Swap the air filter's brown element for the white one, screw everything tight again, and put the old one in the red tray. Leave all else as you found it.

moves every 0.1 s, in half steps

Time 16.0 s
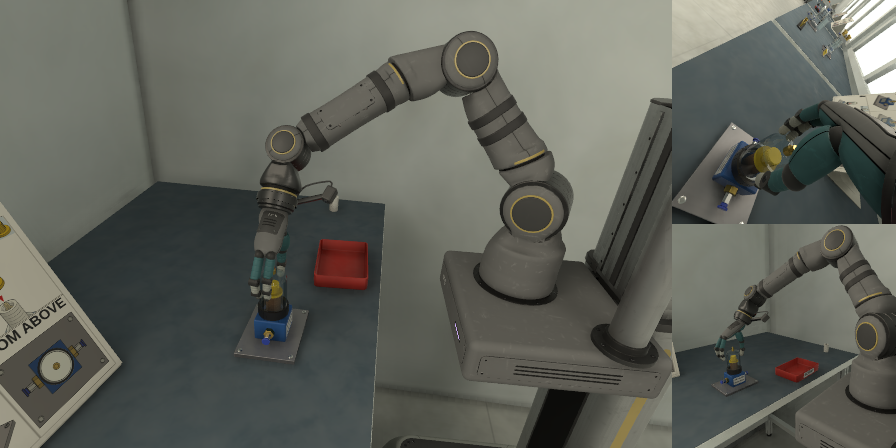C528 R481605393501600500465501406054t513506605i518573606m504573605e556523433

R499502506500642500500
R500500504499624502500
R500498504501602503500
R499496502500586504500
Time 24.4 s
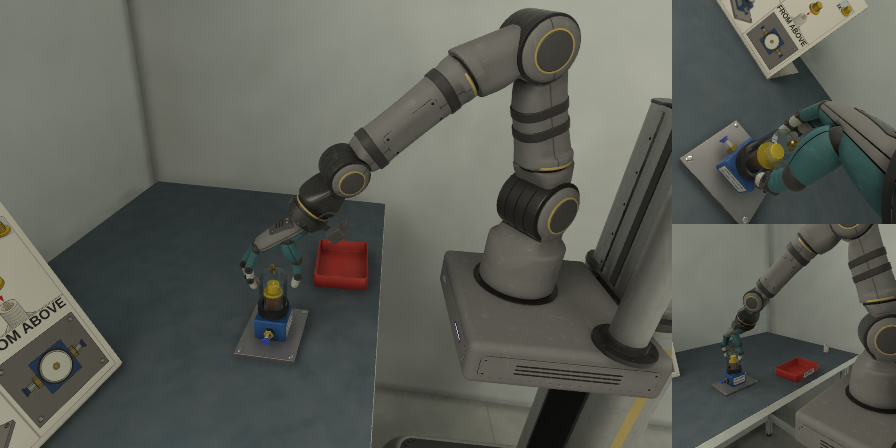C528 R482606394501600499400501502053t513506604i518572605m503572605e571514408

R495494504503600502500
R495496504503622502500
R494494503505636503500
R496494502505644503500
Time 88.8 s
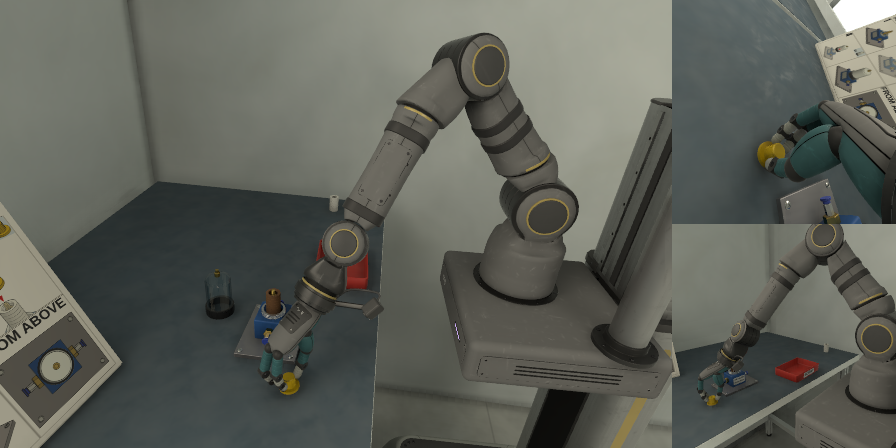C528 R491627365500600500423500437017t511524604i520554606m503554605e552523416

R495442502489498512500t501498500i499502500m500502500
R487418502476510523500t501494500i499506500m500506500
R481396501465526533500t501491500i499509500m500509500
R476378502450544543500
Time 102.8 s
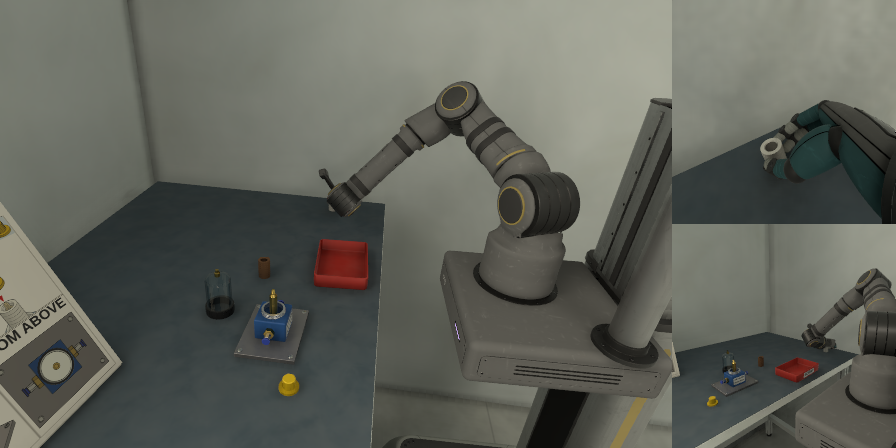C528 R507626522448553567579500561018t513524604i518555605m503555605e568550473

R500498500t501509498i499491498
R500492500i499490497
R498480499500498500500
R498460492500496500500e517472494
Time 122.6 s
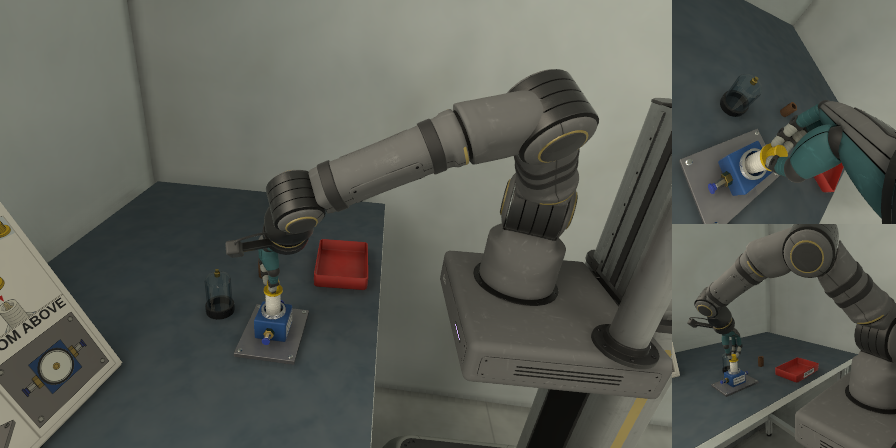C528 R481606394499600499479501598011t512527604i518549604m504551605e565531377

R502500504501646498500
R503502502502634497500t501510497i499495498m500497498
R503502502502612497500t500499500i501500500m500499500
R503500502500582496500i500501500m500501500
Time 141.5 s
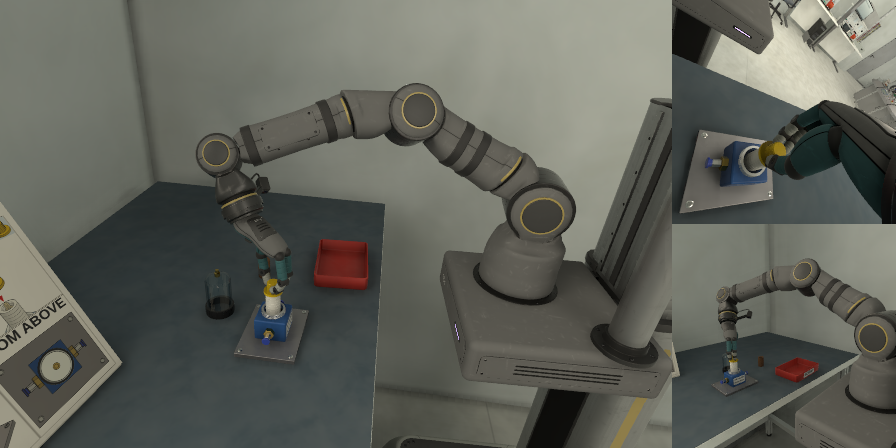C528 R481607394500600500572500431012t512528604i517553605m504551604e535543427

R500498500500612500500i499486495m500495498
R500498500498634499500
R500498500498642499500t503521492
R500498500498646499500
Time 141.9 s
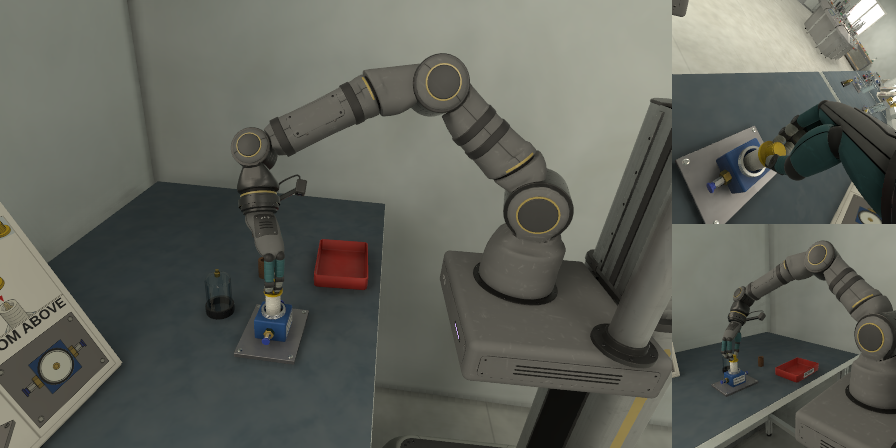C528 R481607394500600500517500401011t513527604i517552605m503550604e545530431

R500498500500646500500
R500498500500648500500
R499498502500642500500
R499498502499632502500i500487495m500498499
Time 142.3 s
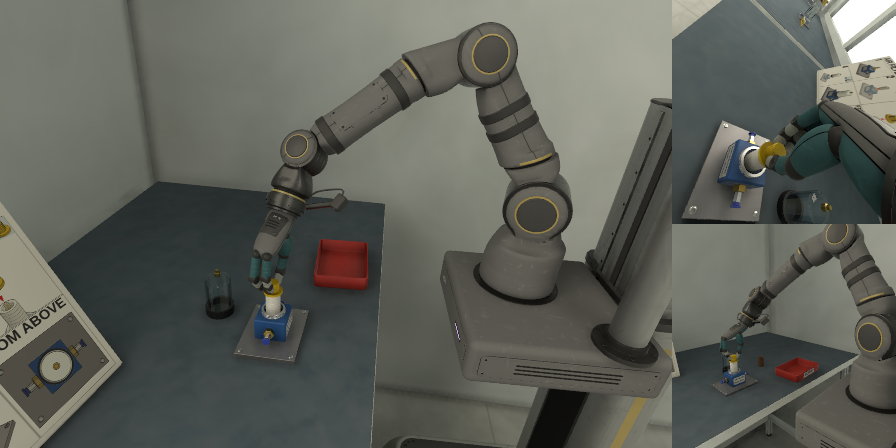C528 R482607394501600500450501413011t512527604i517552605m503550604e560519426

R501500503502620501500
R499500502501608503500
R499498502499594502500
R497498501498582503500
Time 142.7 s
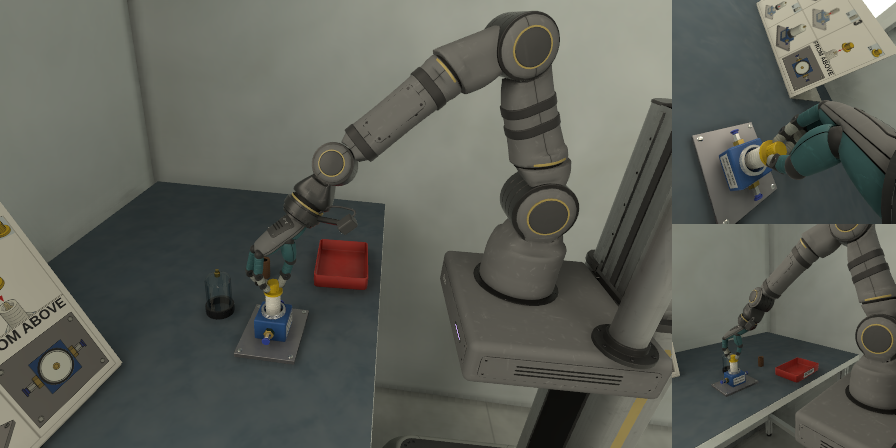C528 R482607394501600501406501467011t512529604i518553605m503551604e568514416

R497498501499576502500
R497498501499578502500e516504422
R497498501502584501500
R496498502503592502500
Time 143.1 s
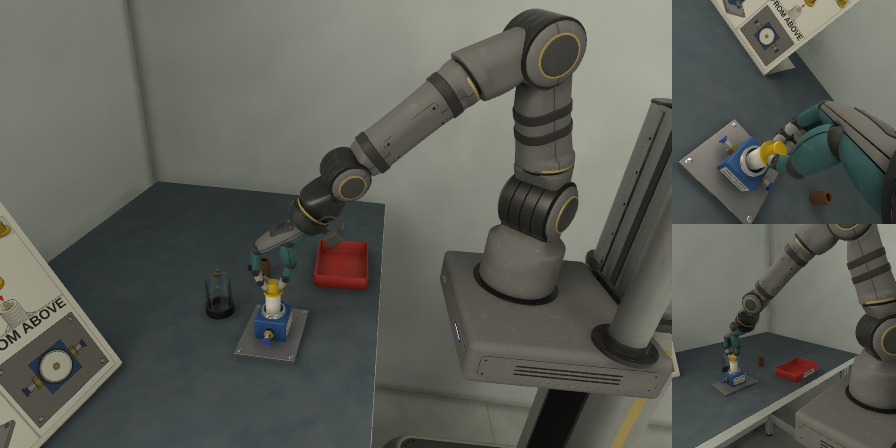C528 R482607394501600498400502508011t511529604i518553605m503552604e571514405

R495496504503604502500e500530406
R495496504505620503500
R495496504504634500500
R497496505504642500500
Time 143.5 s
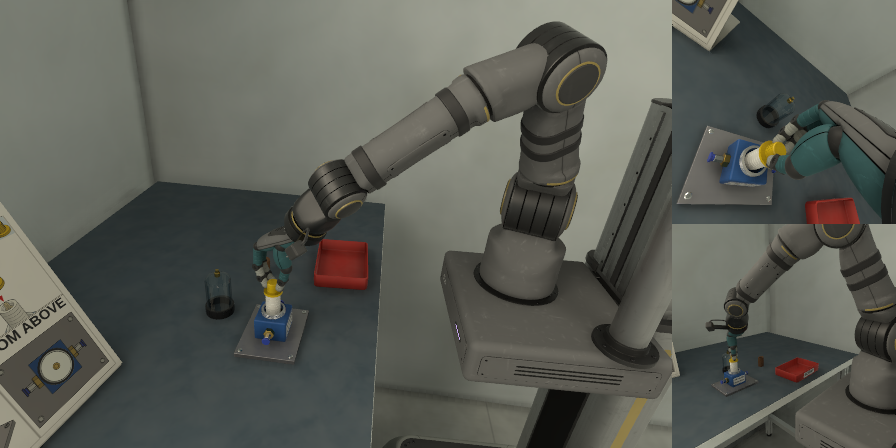C528 R482607394500600498423502563011t512528604i518553605m503551604e570520390

R498498503504646500500
R498498503503648499500
R501498503503648499500t505522491
R501498503501646498500t505521492
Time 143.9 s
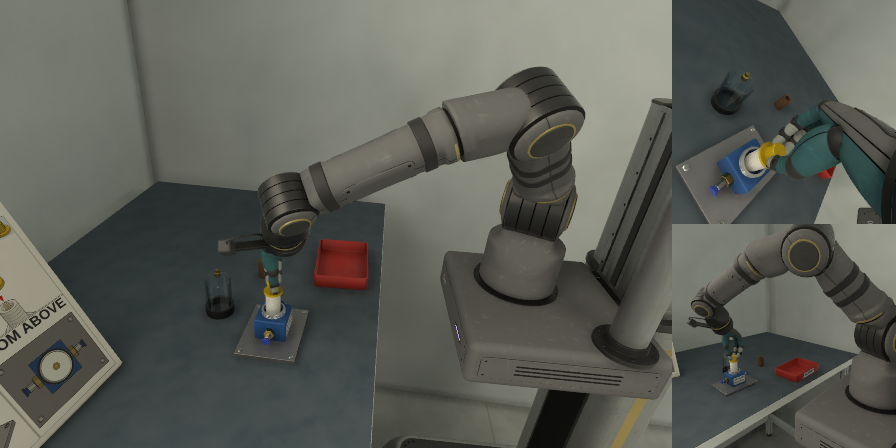C528 R481607394499600499491501600011t511528604i518552605m503551604e560532379

R501498503502632497500t503510497i500494498m500498500
R501498503500610496500t500499500i500501500m500500499
R501498503500578496500m500501500
Rt500498500i500502500m500502500
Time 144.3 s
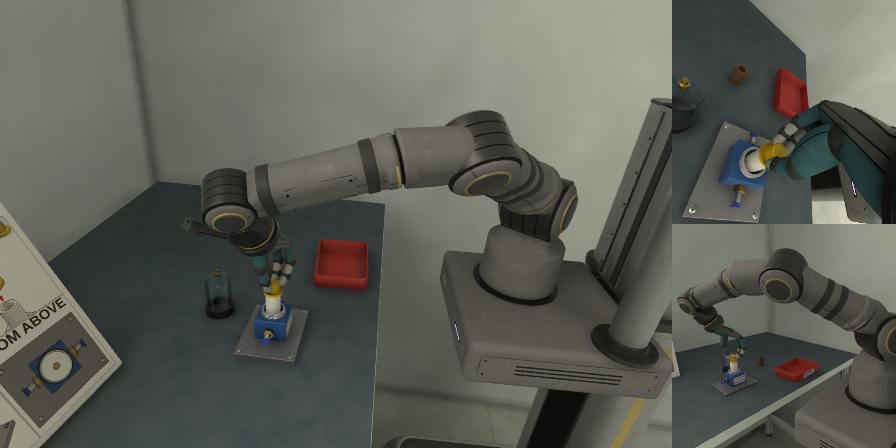C528 R481607394499600500552501586014t510525605i518553605m503552604e547545380

R502500501t501498500i500502500m500502500
R502500501t501497500i500503500m500503500
Rt502494500i500506500m500506501
Ri500504500
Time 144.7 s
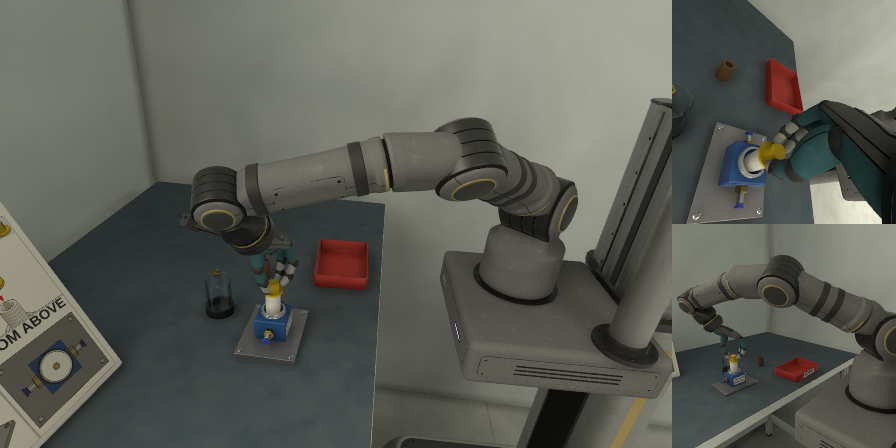C528 R481607394500600500559500581021t511522605i518556605m503555604e545546381

Rt501497500
Rt501499500
R501498503500486500500m501501500
R502498501500468500500
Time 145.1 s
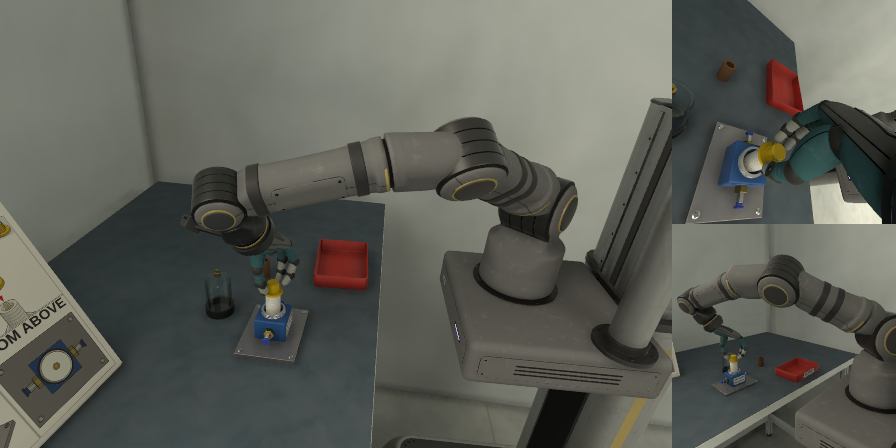C528 R481607394500600500556500583027t512519605i518559605m503559605e545546381

R502498501500432500500
R500498500500400500500
R501498503500374500500
R501498503500360500500
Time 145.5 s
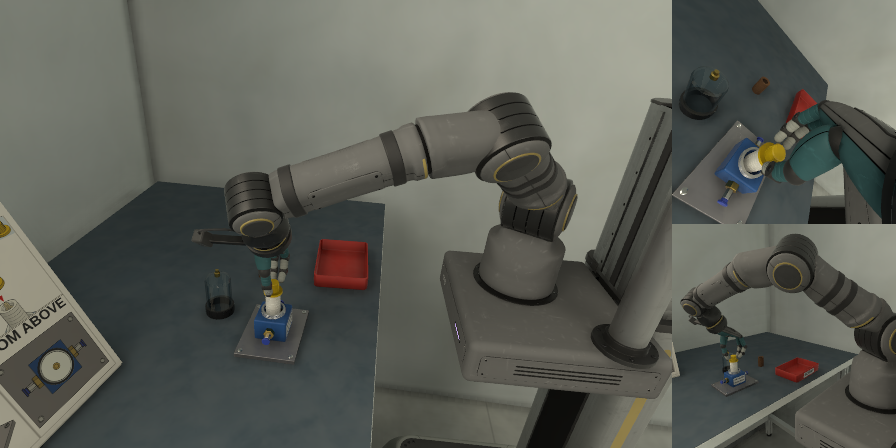C528 R481606394500600499508501600027t513519605i518559605m504559605e554538378

R502498501500354500500
R502500501502352501500
R503502499502352501500
R503502499500352500500
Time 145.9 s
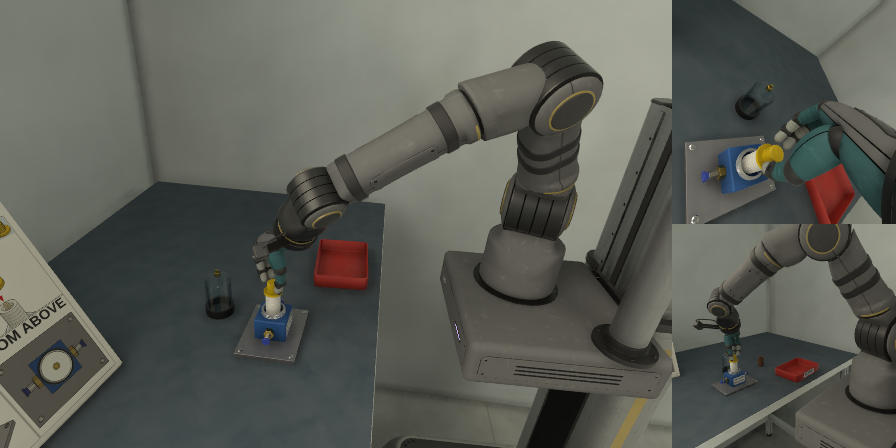C528 R481606395500600500443500582027t513519605i518559605m504559605e568524385

R504502498500360500500
R504502498498368499500
R503500499499382502500
R499496502499398502500
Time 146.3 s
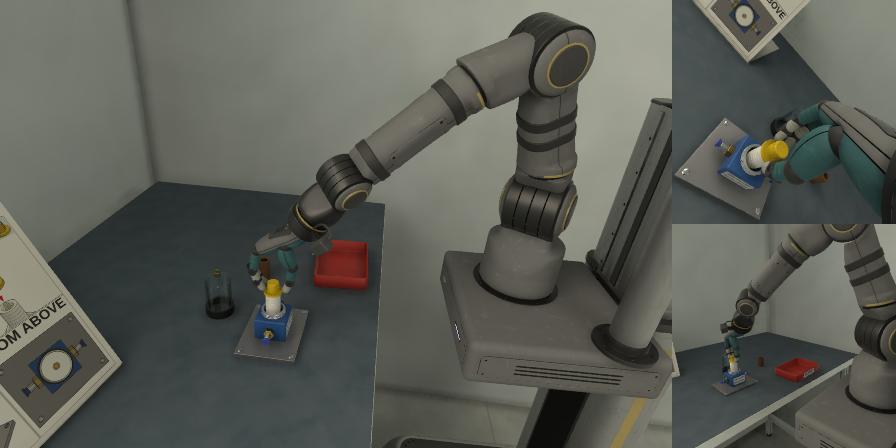C528 R482608394502600500401502516027t513519605i518559605m504559605e571516400

R498494503498414503500
R495492504498422503500e487494580
R495492504498424503500
R496494502498420503500
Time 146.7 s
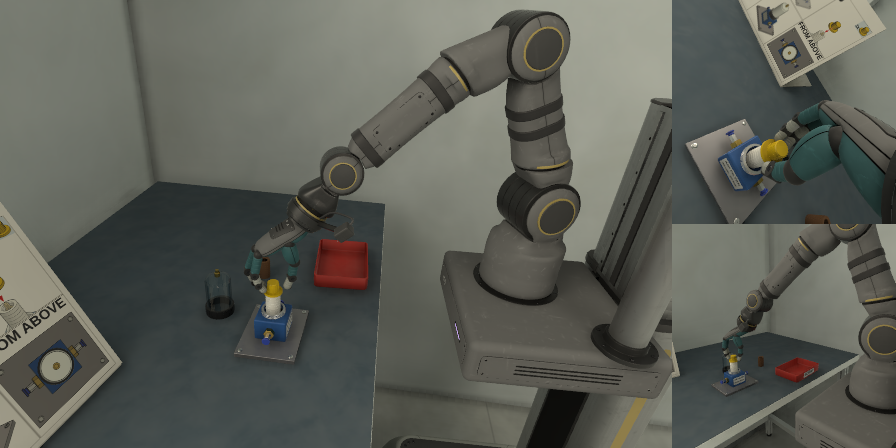C528 R482607395501600501404501473027t513519605i518559605m504559605e569514413

R495494502496416502500
R496494500496408502500
R494492499496392500500
R497494498496376500500
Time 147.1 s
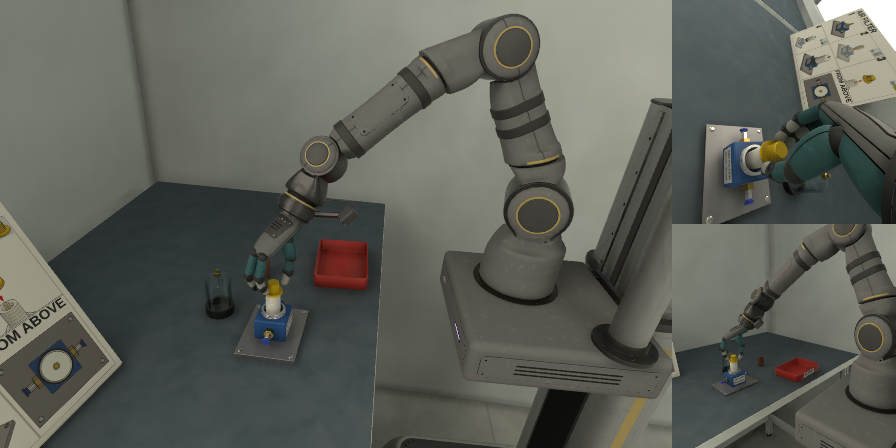C528 R482607394500600502429502430027t513519605i518559605m504559605e564516424

R496494500496362500500
R499496502496356500500e411568544
R500498504496354500500
R500500504498354499500
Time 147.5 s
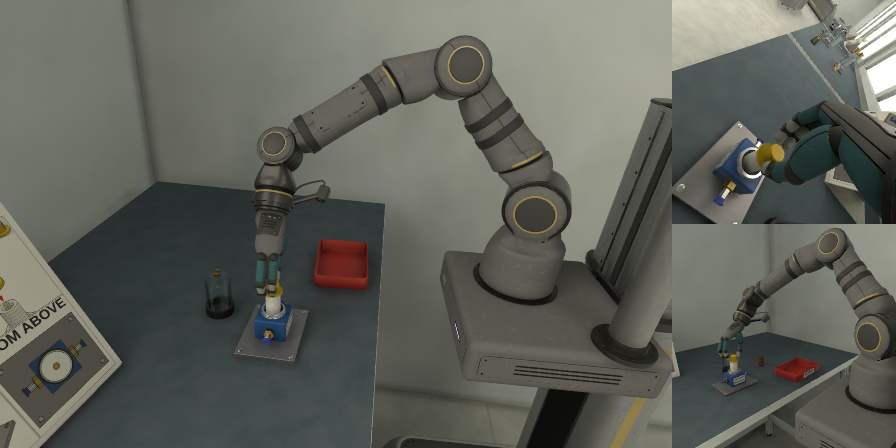C528 R481606394499600501488500401027t513519605i518559605m504559605e551525431

R500502504499354497500
R500502504501360498500t500504500i500497500m500497500
R500502504501378498500t500506500i500496500m500492500
R502500505501404498500i500496500m500496500
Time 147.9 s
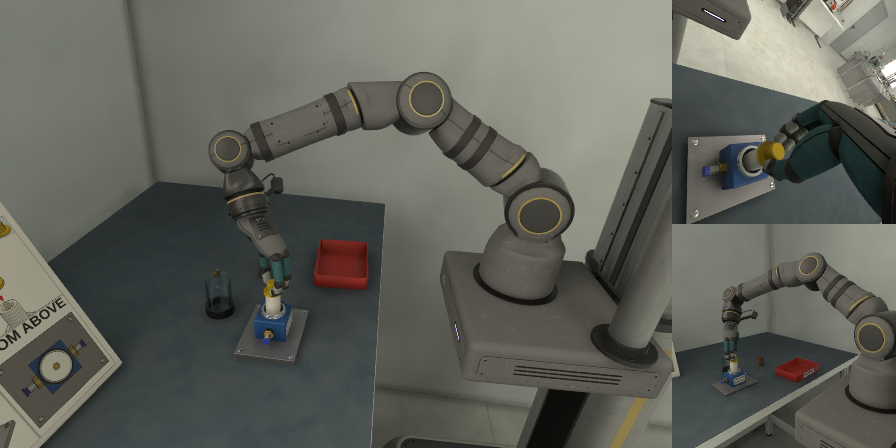C528 R481607394499600500565500424020t513523605i518556605m504555605e537540429

R501500503501440498500t500505500i500496500m500495500
Rt500505500i500496500m500496500
Ri500496500
R502500501501502498500t500504499i500498500m500499500
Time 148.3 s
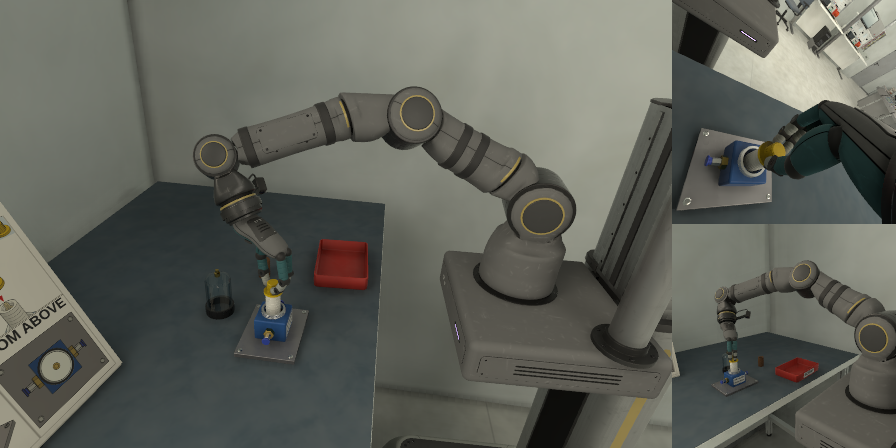C528 R481607394500600500578500438014t513526605i518553606m504551605e534545426

R502500501500518500500t501512496i500493498m500498499
R501500503500540500500t502520492i499488495m500496497
R502498501500574500500t502521491i499487495m500495497
R502498501500606500500t502522491i499486495m500493497
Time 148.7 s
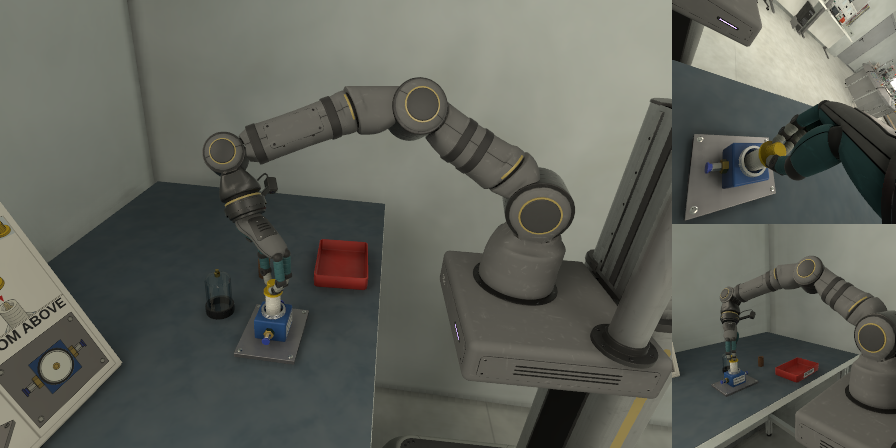C528 R481607394500600500561500421011t512528604i518552605m504551604e536542428

R500498500498630499500t503521492
R500498500498642499500
R500498500498646499500
R500498500500646500500
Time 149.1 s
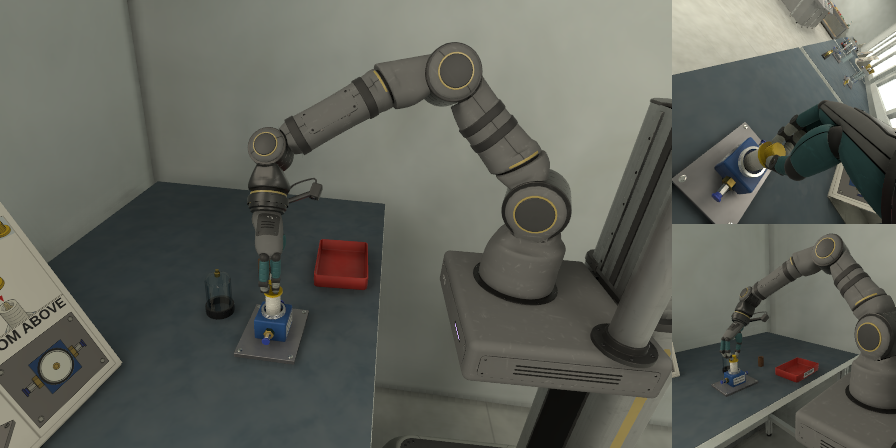C528 R481607394500600500491500400011t512527604i518551605m503549604e548528433

R499498502500646500500
R499498502500644500500
R499500502499634502500
R501500503501624503500
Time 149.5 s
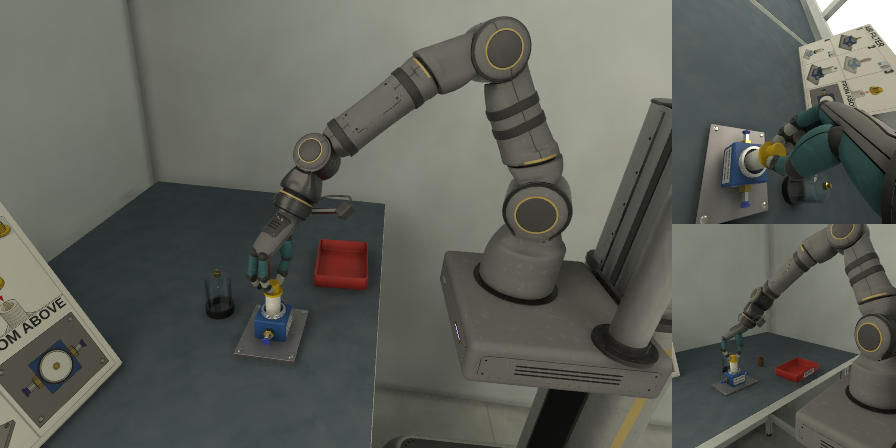C528 R482607394501600500425501434011t511527604i518551605m503550604e562518426

R501500503501610503500
R499500502499596502500
R497498501499584502500
R497498501499576502500e522498425
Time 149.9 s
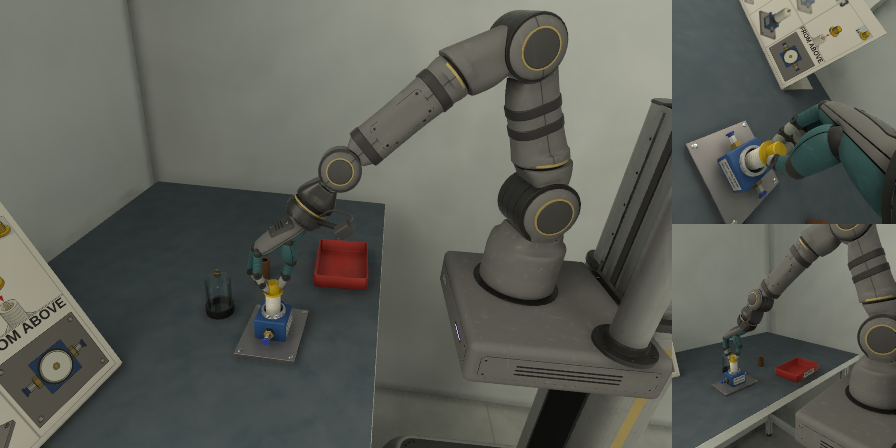C528 R482607394501600500402501481010t512528604i518552605m503551605e569514414

R497498501502576501500
R497500501502582501500e513508420
R496498502503590502500t505520492
R496498502503602502500
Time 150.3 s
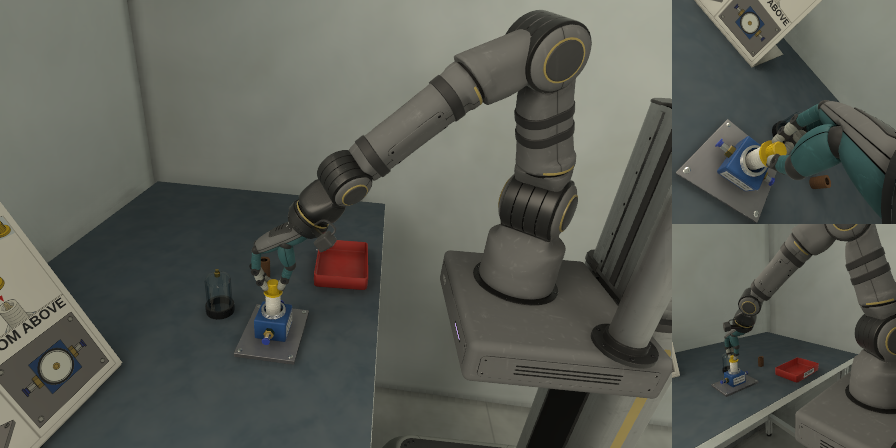C528 R482607394502600498402502518011t512529604i518552605m503551605e571515403

R496498502505618503500
R496496502505630503500
R496496502506640501500
R498498503504644500500
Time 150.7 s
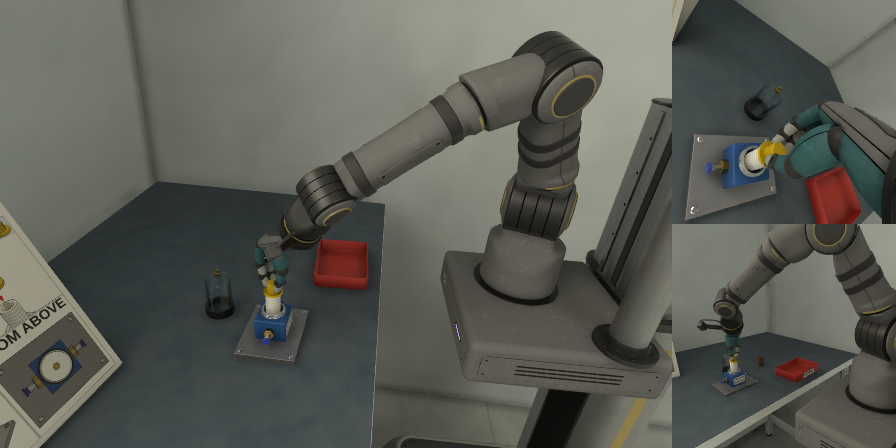C528 R482607394500600498441501581011t514527604i518552605m503549604e569521388

R499498502504646500500m500496499
R499498502503646499500
R499498502504646498500
R499498502502636497500t502512496i499493497m500498499
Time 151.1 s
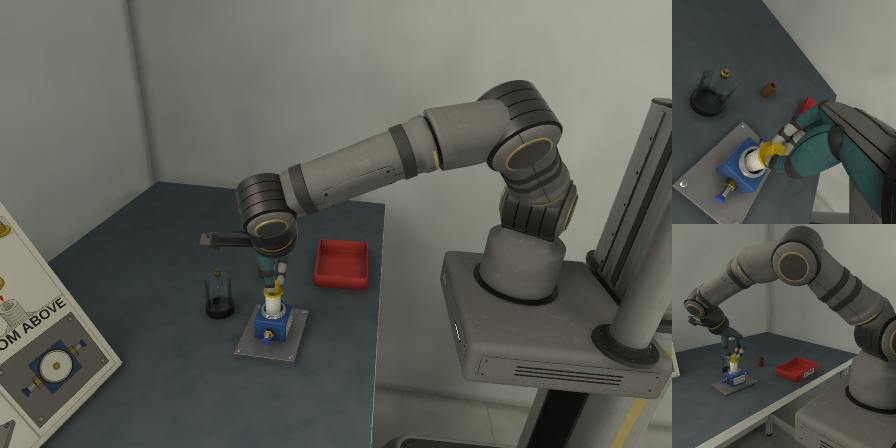C528 R481607394499600499516501599011t513527604i518551605m503550605e557535379

R502498501502614497500t501501500i500499500m500500499
R502498501502584497500t501499500i500501500m500501499
R502498501501550498500t501499500i500502500m500501500
Rt501498500i500502500m500502500
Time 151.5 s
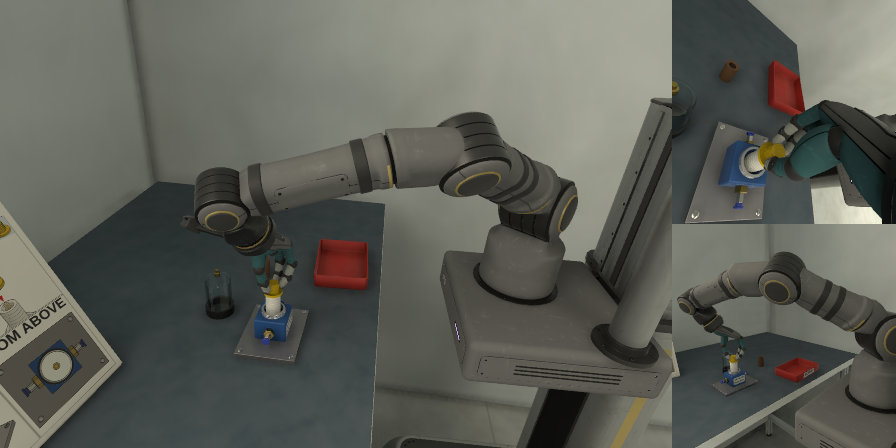C528 R481607394499600500557500582015t512524605i518553605m503551604e546545381

Rt501498500i500503500m500503500
Rt501494499i500506500m500507500
Rt500495500
Rt500497500i500503500m501505501
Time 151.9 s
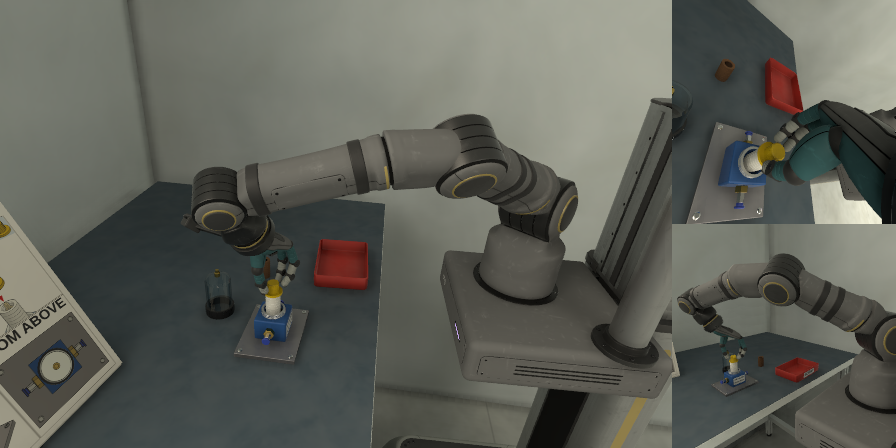C528 R482607394500600500559500581026t513520604i518559605m503557605e545546382

hold
R499500502500490500500
R499500502500476500500
R499498502500442500500
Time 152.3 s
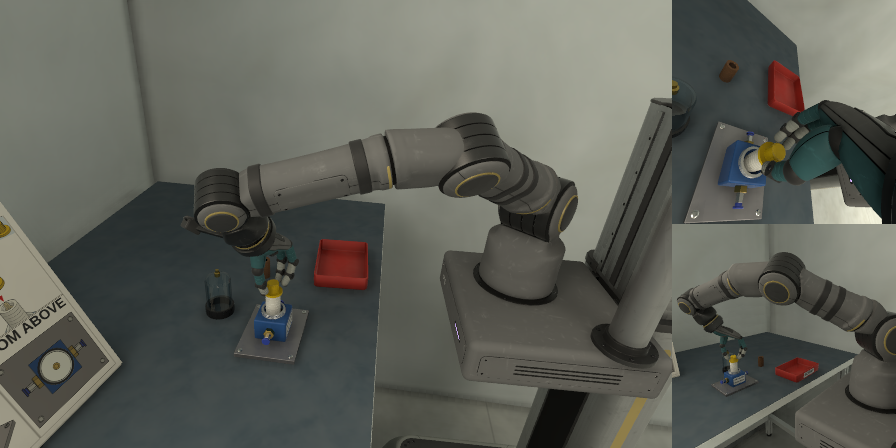C528 R481607394500600500553500585027t513519605i518559605m504559605e546545381

R499498502500406500500
R501498503500374500500
R502498501501356498500
R502498501501348498500
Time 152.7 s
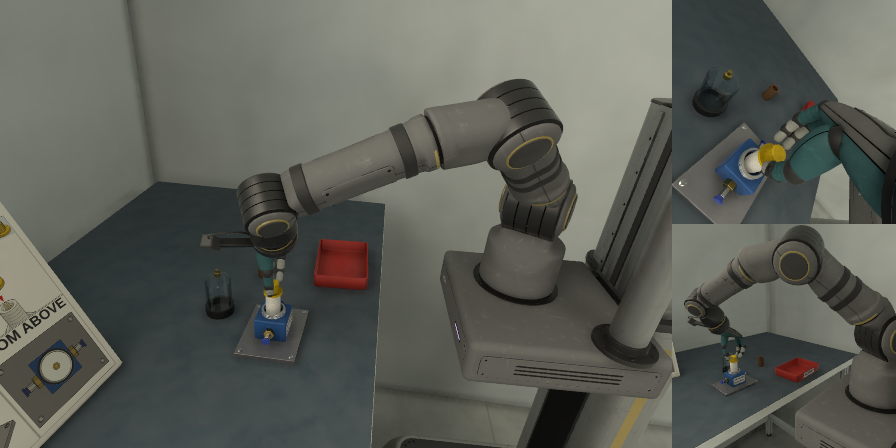C528 R481607395500600500492500600027t513519605i518559605m504559605e557534379

R502500501501346498500
R503500499500346500500
R503502499500346500500
R504502498499356502500
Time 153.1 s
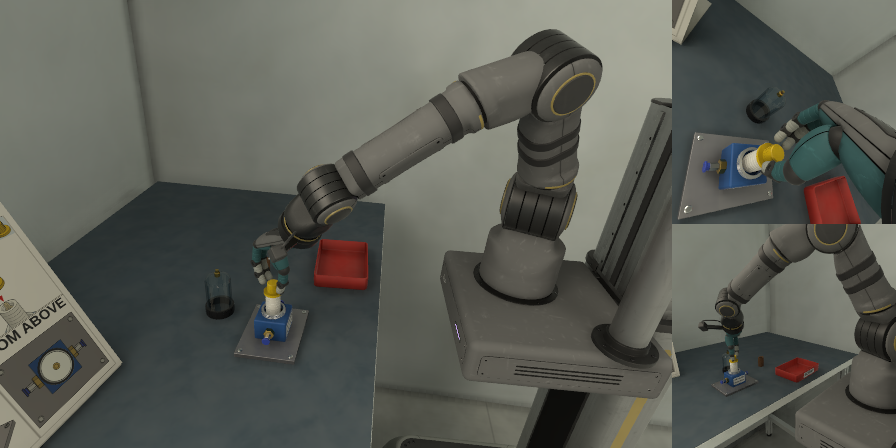C528 R481607395501600500422501562027t513519605i518559605m504559605e569521389

R503502499499374502500
R503500499499390502500
R500498500499402502500
R499496502499414502500
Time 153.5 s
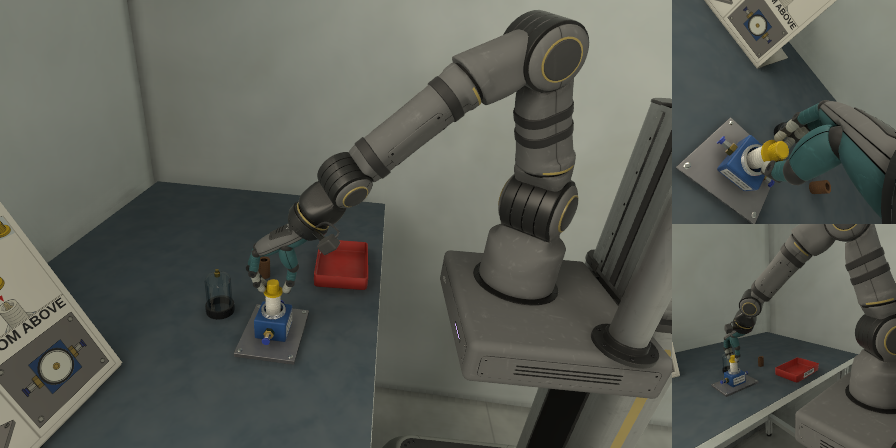C528 R482608394502600500400502507027t513519605i518559605m504559605e570515403

R497494505499420502500e488494583
R497492505498426503500
R496494502499422502500
R495494502497410501500e470512577
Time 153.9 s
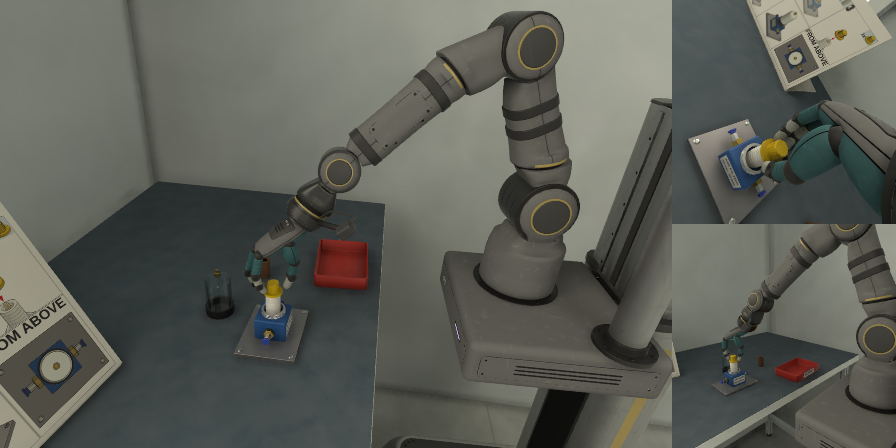C528 R482608395501600502406502466027t513519605i518559605m504559605e568514416

R496494500496392500500
R495492497495374502500
R495492497492360502500i499500500
R496494500493352501500
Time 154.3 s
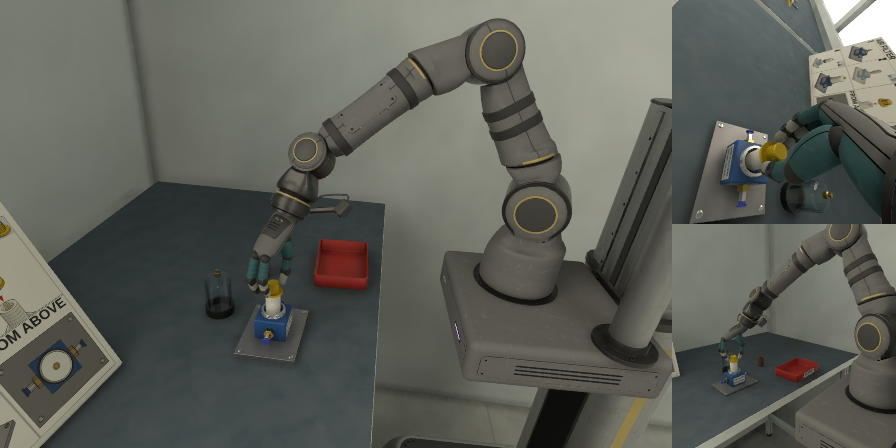C528 R482607394500600502447502415027t513519605i518559605m504559605e560518427

R496496502494348499500
R500498504497348498500
R501500507498348499500t500502500i500499500m500499500
R502502505498364499500t500506500i501495500m500495500
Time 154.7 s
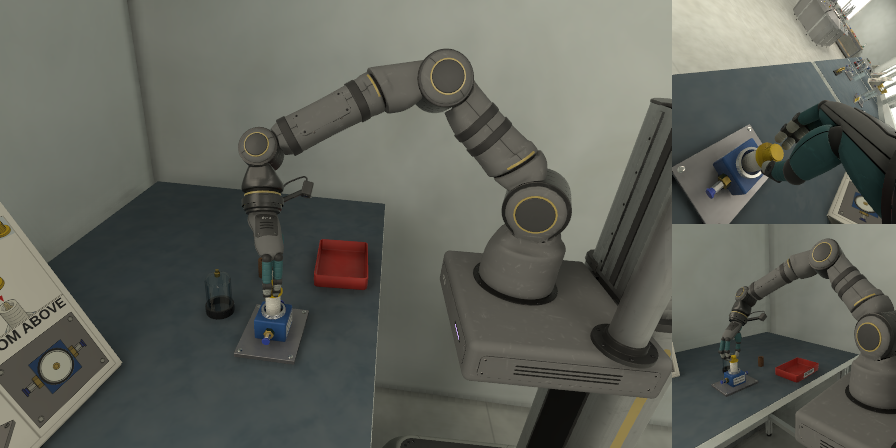C528 R481607394499600500526500403026t513520605i517558605m504558605e546531433

R502502505499388497500
R502502505499424497500t500505500i500495500m500495500
R501500503501458498500t500505500i500495500m500495500
Rt500502500i500499500m500499500
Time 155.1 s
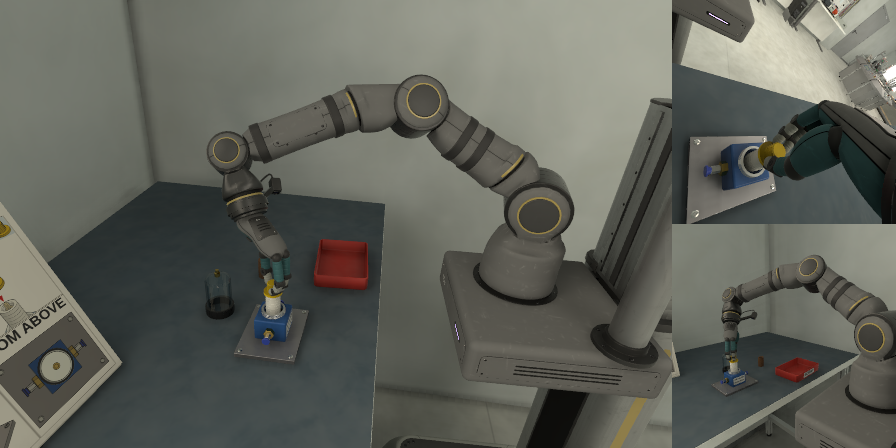C528 R481607394500600499562500421016t513525605i518554606m504553605e537541430

Rt500510497i500494498m500498499
R502500501501510498500t501516494i499490496m500496498
R502500501500528500500t501518493i499489496m500495498
R500498500500560500500t501519493i499487496m500494498
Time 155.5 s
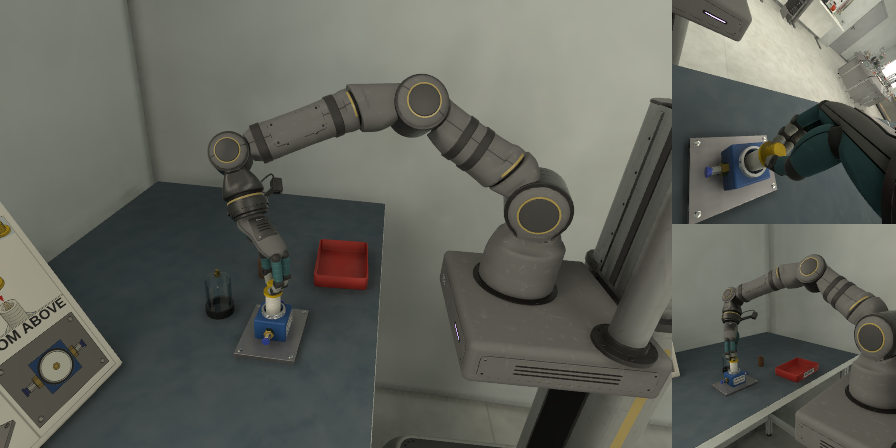C528 R481607394500600500557500418012t513527604i518552605m504551605e537541430

R500498500500596500500t502520492i499487495
R500498500500622500500t503520492i499486495
R500498500500638500500t503521492m500495498
R500498500498644499500t503523490i499485494m500494497
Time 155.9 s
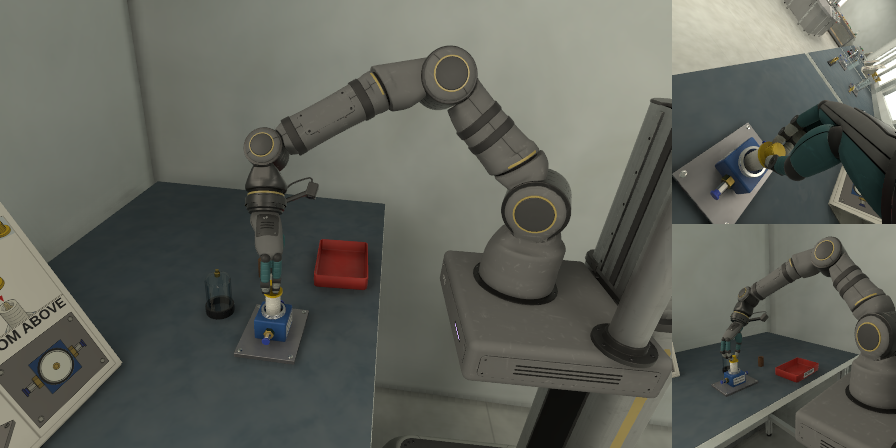C528 R481607394500600501498501400011t513527604i517551605m503550605e547530434

R499500502498646499500t503525489i499485494
R499500502500646500500
R499500502500646500500i500485494
R499500502502632501500
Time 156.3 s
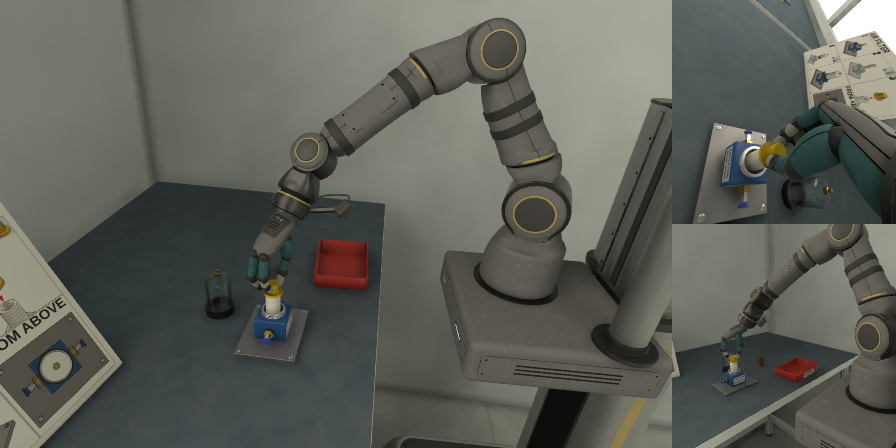C528 R482607394501600501428501431011t512527604i517551605m503550604e561518428

R499500502501610503500
R499500502501590503500
R499500502499580502500
R499500502499576502500
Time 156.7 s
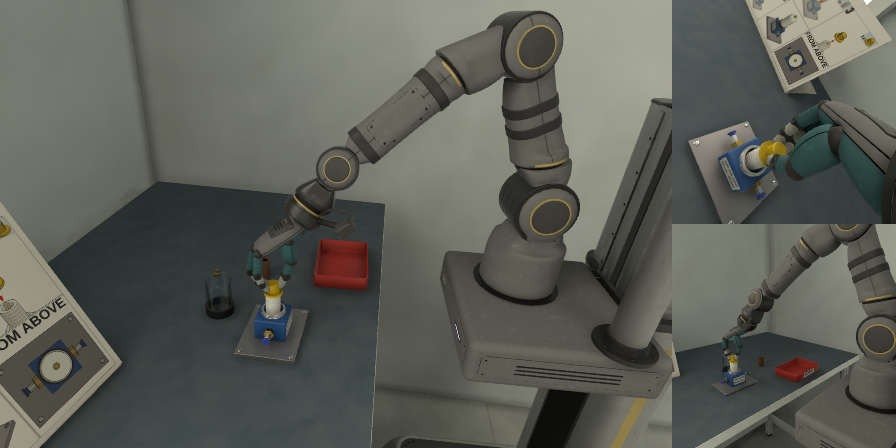C528 R482607394501600500405501470011t512528604i517552605m503550604e568514416

R497500501499574502500e520500424
R497498501502574501500
R497498501502576501500t504523490i499483493e511510428
R496498502503594502500
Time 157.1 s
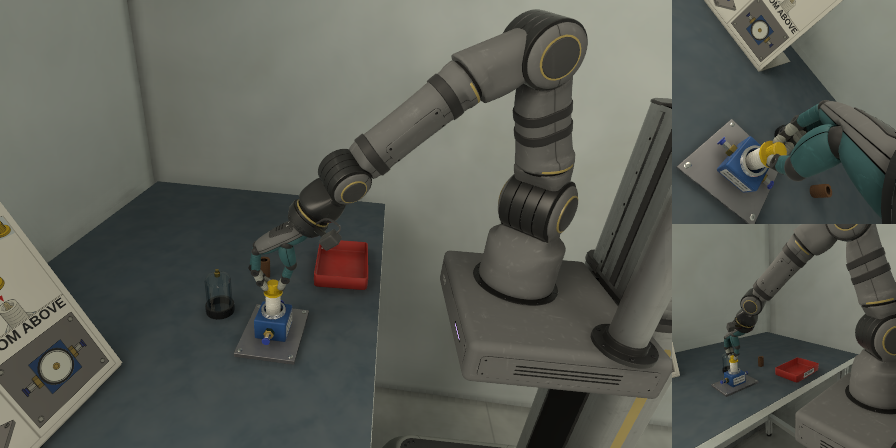C528 R482607394502600498401502515011t512528604i517553605m503551605e571515405

R496498502503616502500
R498498503506634501500
R498496503506642501500
R498496503506646501500
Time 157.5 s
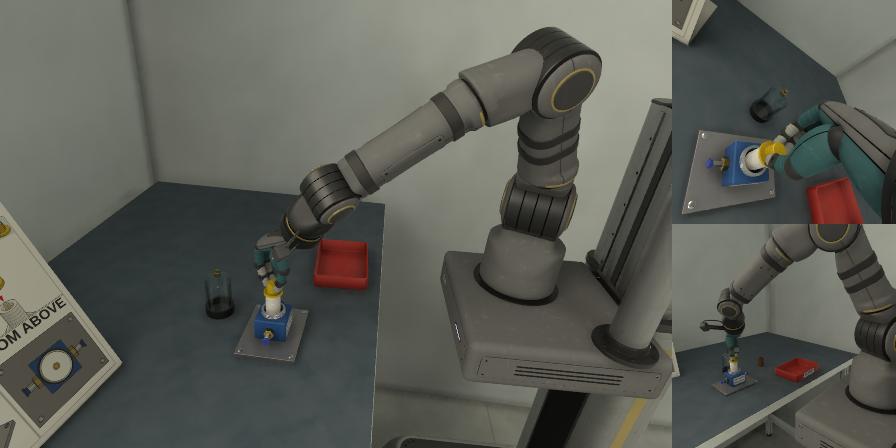C528 R482607394501600498434502575011t514528604i516552605m503550604e569520390

R499498502504644500500
R499498502503626499500
R501498503503604499500
R501498503503586499500
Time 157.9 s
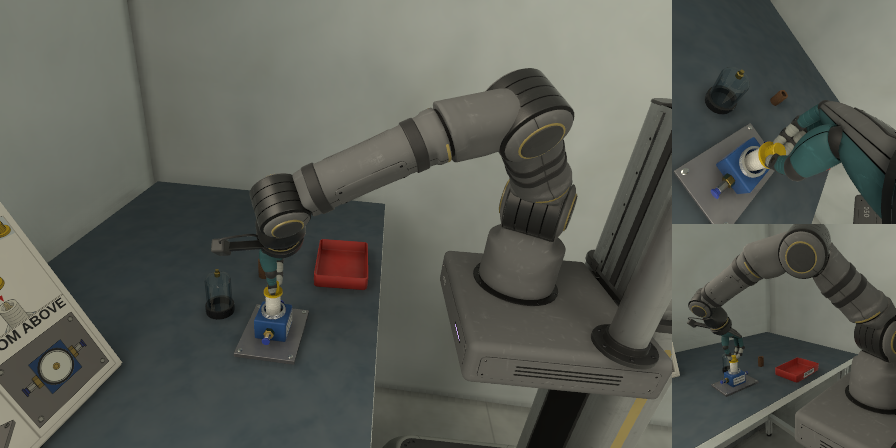C528 R481607394499600499494501600011t513527604i516552605m503550604e560531381

R502498501503578499500t502524490m501495498
R501498503501574498500
R501498503501574498500
R502498501501572498500
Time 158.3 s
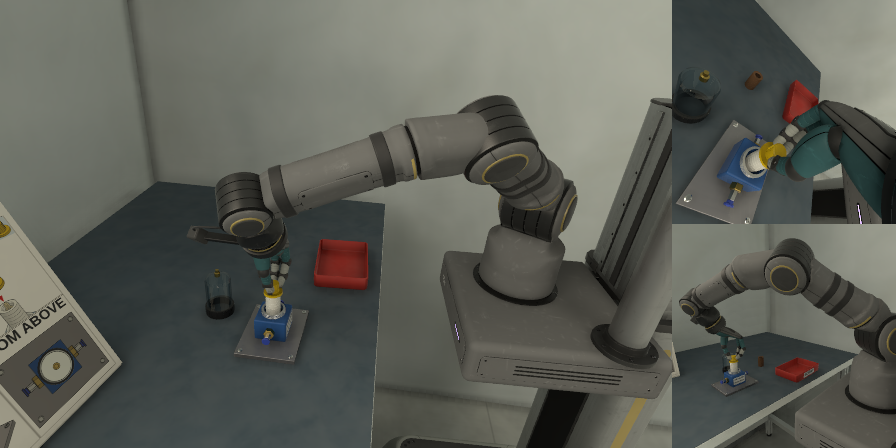C528 R481607394499600499534501594011t509527604i516552605m504551605e552539380

R502498501502570497500
R502498501501552498500
R504498500499532497500t508524491m500492497
R504498500
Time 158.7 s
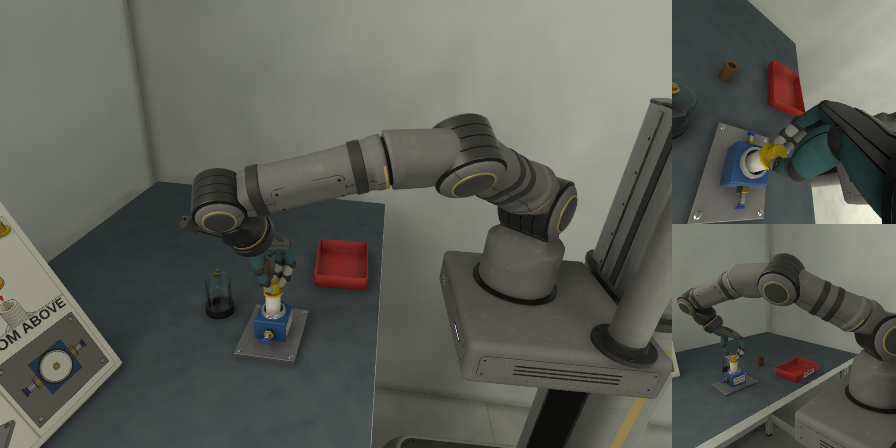C528 R481607394500600500558500581011t508527604i516551605m503551605e545545382

Rt510524490
Rt510524490i500486494
hold
R502498501500500500500t509523491i500487495m500494497
